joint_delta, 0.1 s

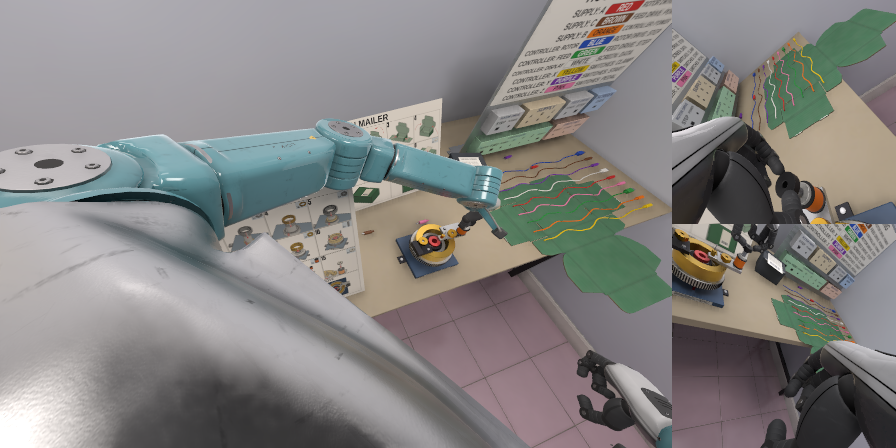R joints 8 84 -44 131 23 -41 60, 340 -329 162, 0 0 -100, 98 20 0, 16, tips 16 25 107, 17 69 107, 6 43 74. L joints 71 3 -91 59 42 -51 54, 575 -35 149, 0 1 -100, -95 31 0, 11, tips 18 -29 106, 18 -66 107, 7 -43 71. Torso joints 432. Base. Head 39 58. Camera 86 43 674, 41 33 -85, 63 -78 0

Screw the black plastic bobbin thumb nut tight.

R500500500500500501500499i501499500m500500500 L481415528427398334751503t500503500i500500501m500500503 B500500500
